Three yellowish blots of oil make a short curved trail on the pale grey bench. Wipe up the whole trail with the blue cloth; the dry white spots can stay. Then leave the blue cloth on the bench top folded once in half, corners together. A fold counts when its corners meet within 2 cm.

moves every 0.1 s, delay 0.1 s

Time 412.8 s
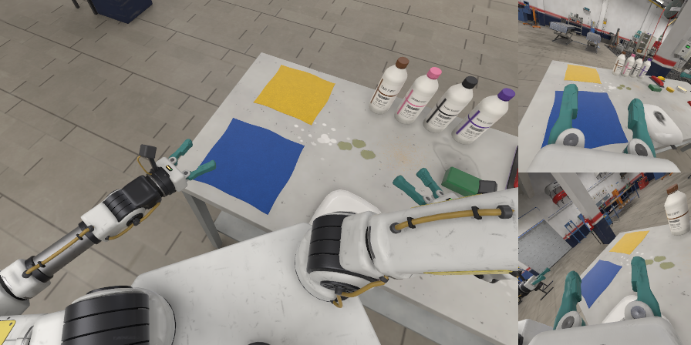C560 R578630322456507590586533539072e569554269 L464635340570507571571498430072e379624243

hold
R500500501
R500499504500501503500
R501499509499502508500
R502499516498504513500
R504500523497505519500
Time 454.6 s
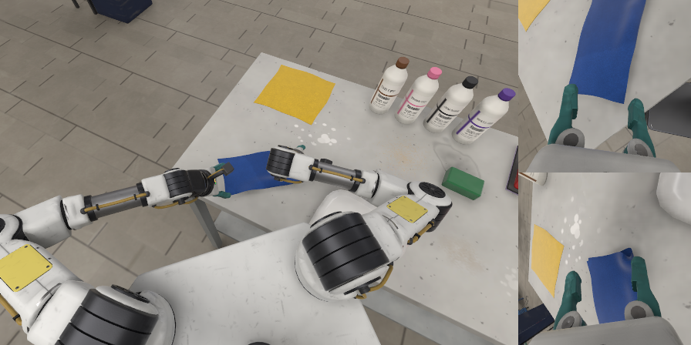C560 R532674359543578545518542411072e583636308 L472678345544578545517542411072e386615281

R500471532489505489500e478450545 L482473517486500497500
R500475527490504491500e480457533 L485477516488501498500
R499481521493503494500e482471522 L489482513491501498500
R500488512496501496500e489483512 L494489507
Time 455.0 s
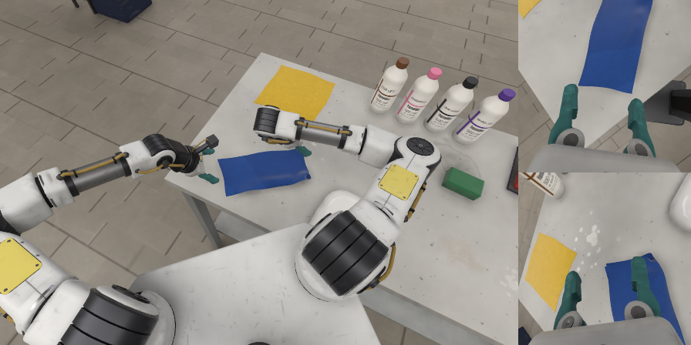C561 R532664371557577529516524404072e575620325 L465668351547583529518524404072e386605282

Re496494504
L500499499500500500500
hold
hold
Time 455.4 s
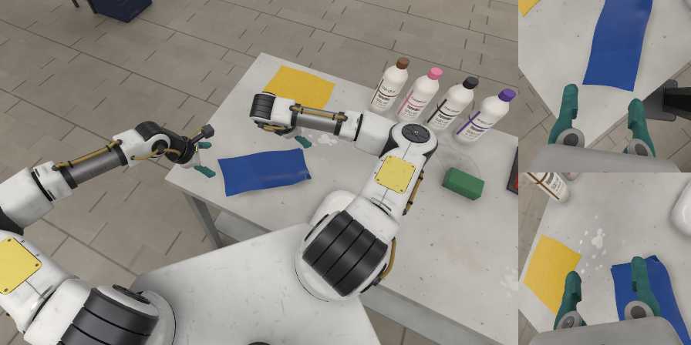C560 R532661375560576526516520403072e572616328 L463665353548584526517519403072e387606283

hold
hold
hold
R500499499
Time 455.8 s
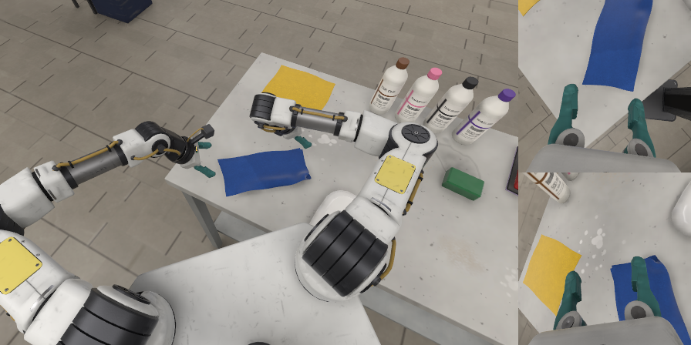C561 R532662375560576526516520403072e572616328 L463666353548584525517519403072e387606283

hold
hold
hold
hold
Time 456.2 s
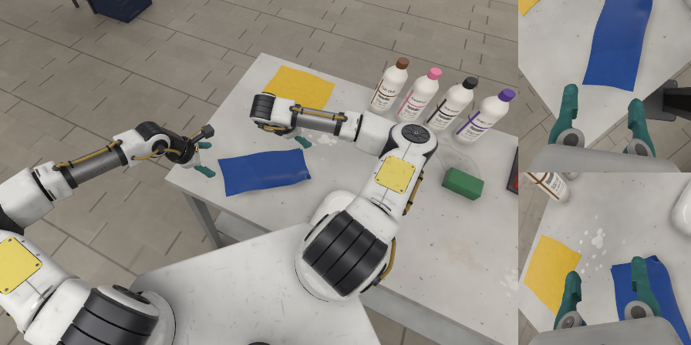C560 R532662375560576526516520403072e572616328 L463666353548584526517519403072e387606283

hold
hold
hold
hold
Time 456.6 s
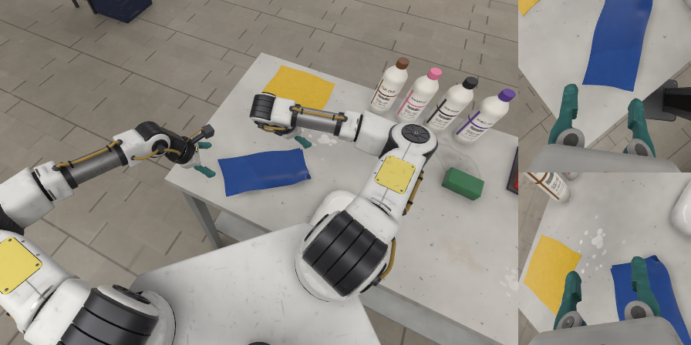C560 R532662375560576526516520403072e572616328 L463666353548584526517519403072e387606283

done
